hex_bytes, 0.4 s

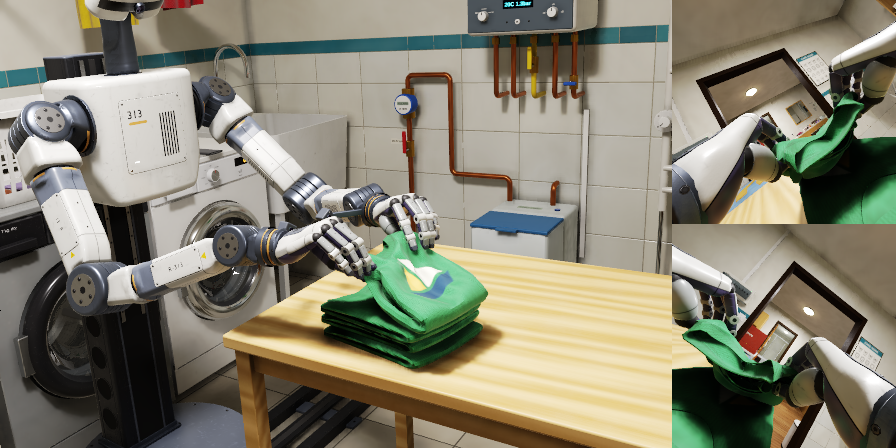R 20 381 1040, 74 56 -37, 50 -83 -24, 2, tips 15 34 126, 22 51 126, 3 51 126, -13 47 122, -28 49 109. L 108 383 1132, 33 56 -76, -22 83 51, 0, tips 16 -43 123, 25 -57 126, 4 -55 125, -12 -48 121, -28 -50 109. Base. Camera 1314, -2 28 96, 100 7 0

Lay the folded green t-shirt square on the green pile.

81F7807F8800800800FFF80080080080080080080080080080080080080080080081F8747F6800800800FFF800800800800800800800800800800800800800800800800800800
